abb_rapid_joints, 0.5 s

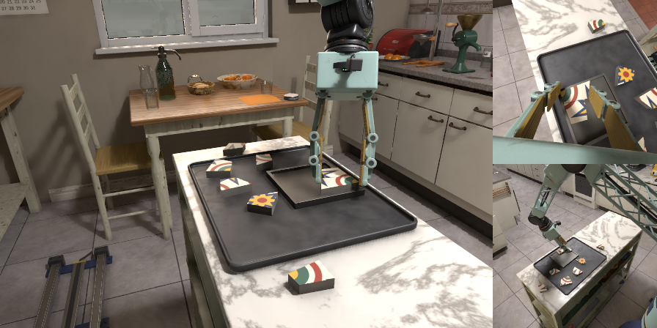R joints -11 56 90 -25 55 -32, 805 26 54, -22 -40 -89, -88 48 0, 75. Torso joints 220. Camera 435 -531 365, 27 88 -40, 95 -31 -4
MoveAbsJ [-10.8,55.7,90.0,-25.4,55.3,-32.0], vmax, fine, tool0;
g_MoveTo 75.2;
Set_torso [220.2];

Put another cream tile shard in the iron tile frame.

MoveAbsJ [-10.7,56.0,89.8,-25.5,55.1,-32.0], vmax, fine, tool0;
g_MoveTo 69.1;
